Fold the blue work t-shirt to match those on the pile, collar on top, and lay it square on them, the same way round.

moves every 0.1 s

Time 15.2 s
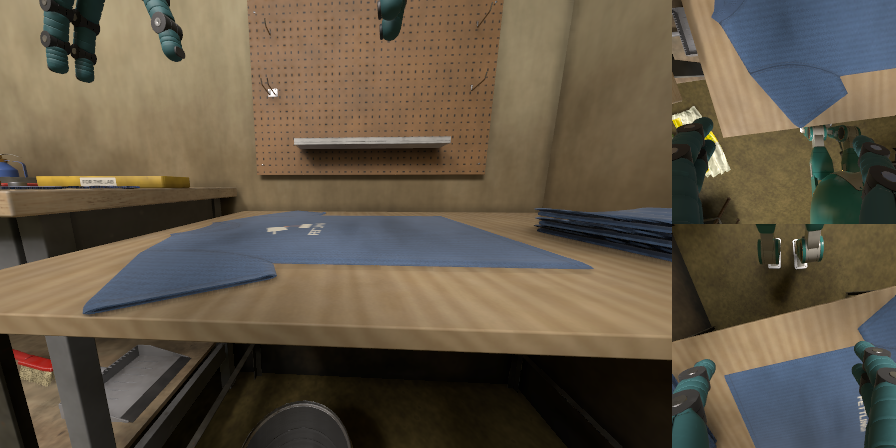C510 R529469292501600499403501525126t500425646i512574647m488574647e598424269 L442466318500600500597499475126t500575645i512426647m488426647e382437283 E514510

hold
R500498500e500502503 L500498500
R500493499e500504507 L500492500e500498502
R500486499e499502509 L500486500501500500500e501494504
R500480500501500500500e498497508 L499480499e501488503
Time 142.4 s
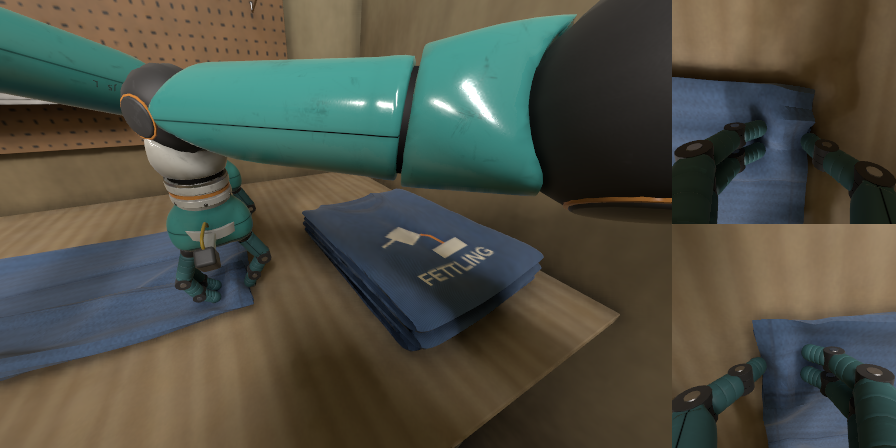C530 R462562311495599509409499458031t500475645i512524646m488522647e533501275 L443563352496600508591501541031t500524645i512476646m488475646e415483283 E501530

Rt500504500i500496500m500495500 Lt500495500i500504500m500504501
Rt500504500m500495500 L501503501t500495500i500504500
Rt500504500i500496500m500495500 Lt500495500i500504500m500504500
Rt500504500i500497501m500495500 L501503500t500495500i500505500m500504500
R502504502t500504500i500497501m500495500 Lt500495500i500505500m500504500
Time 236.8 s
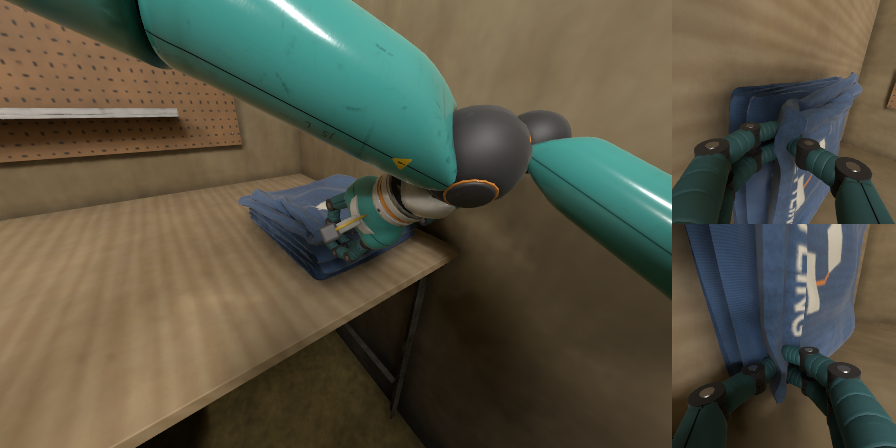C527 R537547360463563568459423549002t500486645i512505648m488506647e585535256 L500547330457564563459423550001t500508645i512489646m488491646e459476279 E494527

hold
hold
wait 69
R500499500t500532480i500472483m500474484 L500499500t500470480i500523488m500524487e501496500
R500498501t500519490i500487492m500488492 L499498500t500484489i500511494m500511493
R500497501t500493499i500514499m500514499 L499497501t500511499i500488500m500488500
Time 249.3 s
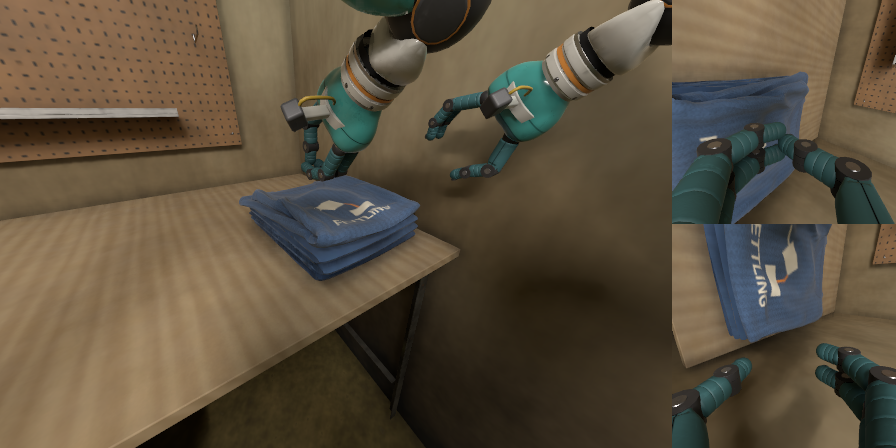C527 R548517347463564567459424550060t500461646i512538646m488538647e597528258 L490519340455562564461422548000t500504642i512494644m488495644e451453280 E494527

L482503521t500508504i500496503m500495503
L482502522500499500500
L481502523i500496502
L481503523
L481504523
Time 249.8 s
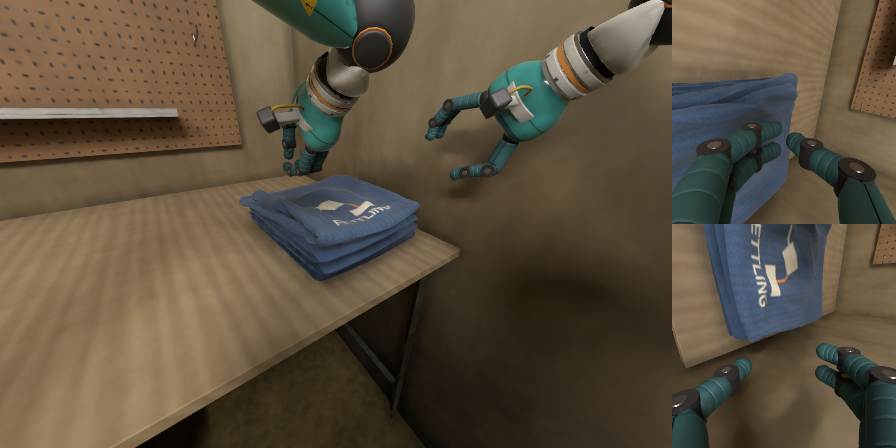C527 R548517347463564567459424550060t500461646i512538646m488538647e597528258 L480521352453561564461421547004t500511645i512490646m488490647e447456280 E494527

L482504522m500499500
L483504520
L485505519
L487507517
L489509514
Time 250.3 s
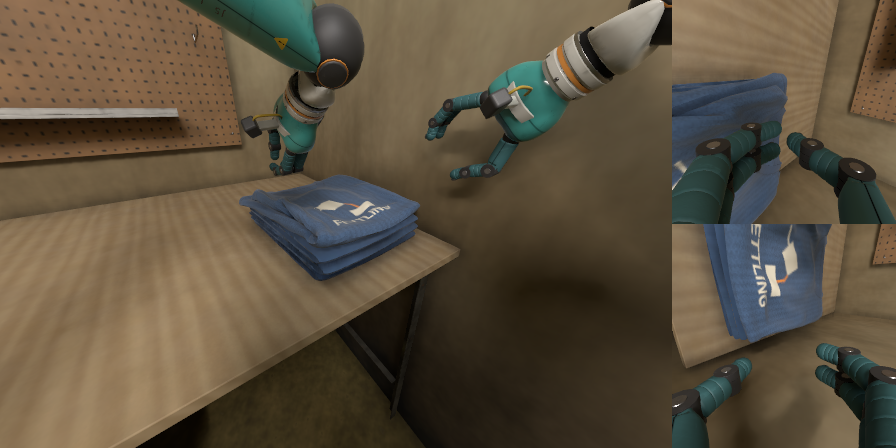C527 R548517347463564567459424550060t500461646i512538646m488538647e597528258 L471523363453561564461421547005t500511645i512490646m488489647e444460281 E494527

L492512510
L494516507
L496515505
L497512503
L499507502
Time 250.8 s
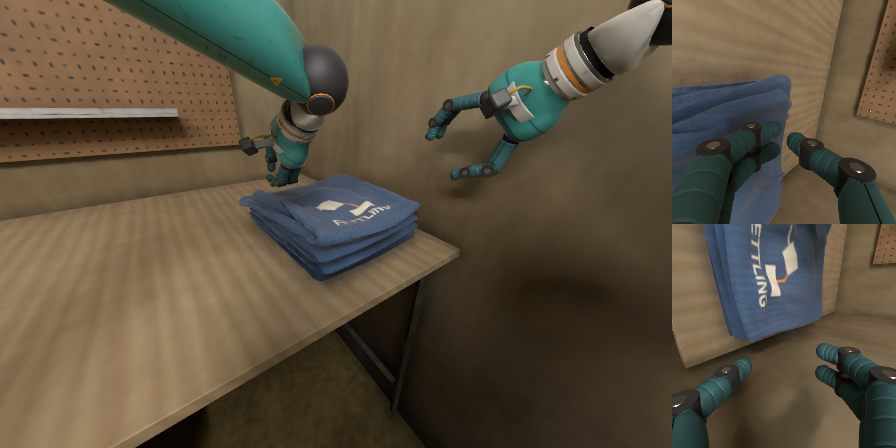C527 R548517347463564567459424550060t500461646i512538646m488538647e597528258 L468530367453561564461421547005t500511645i512490646m488489647e445466281 E494527

hold
hold
hold
L500501500
L500503500
L500505500
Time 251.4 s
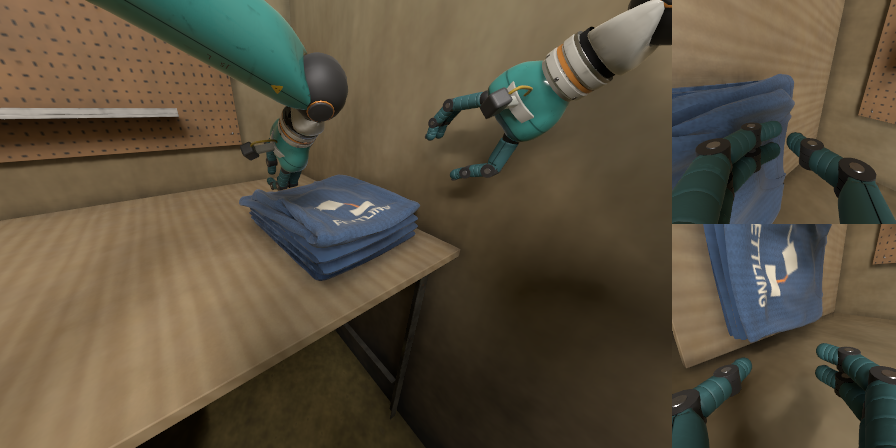C527 R548517347463564567459424550060t500461646i512538646m488538647e597528258 L468532367454561564461421547005t500511645i512490646m488489647e445467281 E494527

L500506500
L500506500
L500506500
L500506500
L500506500
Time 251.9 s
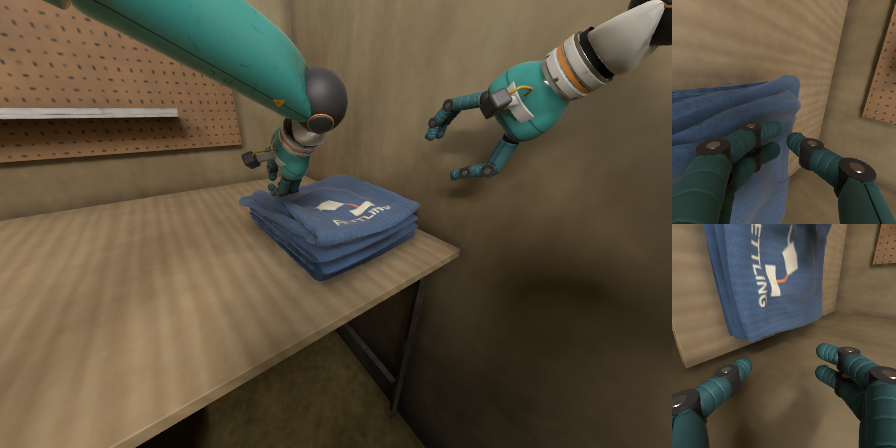C527 R548517347463564567459424550060t500461646i512538647m488538647e597528258 L468535367454561564461421547005t500511645i512490646m488489647e446469281 E494527

L500505500
L500505500e503500500
L500506500
L500506500
L500506500
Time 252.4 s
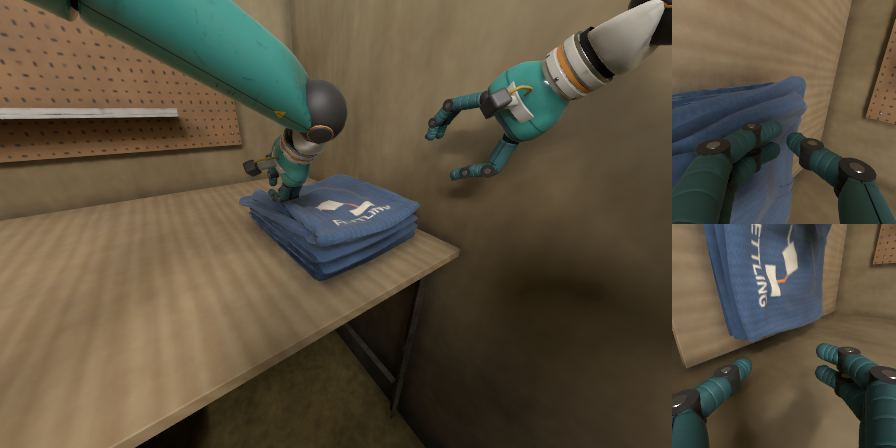C527 R548517347463564567459424550060t500461646i512538646m488538647e597528258 L468538367454561564461421547005t500511645i512490646m488489647e447470281 E494527

L500506500
L500506500
L500506500
L500505500
L500505500
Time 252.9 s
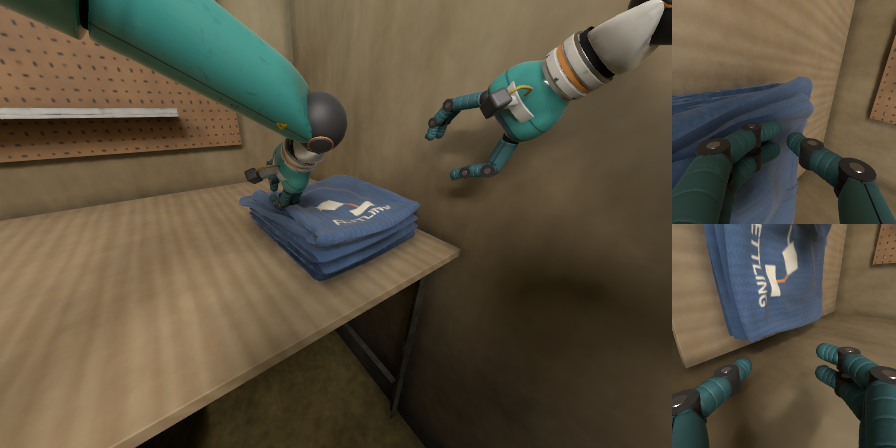C527 R548517347463564567459424550060t500461646i512538646m488538647e597528258 L468541367454561564461421547005t500511645i512490646m488489647e448472281 E494527

L500506500
L500506500
L500506500
L500506500
L500507500
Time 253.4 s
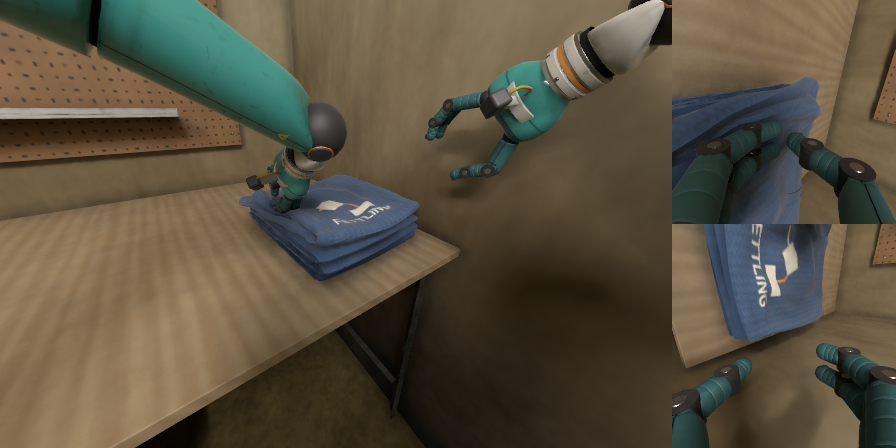C527 R548517347463564567459424550060t500461646i512538646m488538647e597528258 L468544367454561564461421547004t500511645i512490646m488490647e448474281 E494527

L500507500i500499501
L500507500i500498501
L500506500
L500500500i500496501
hold
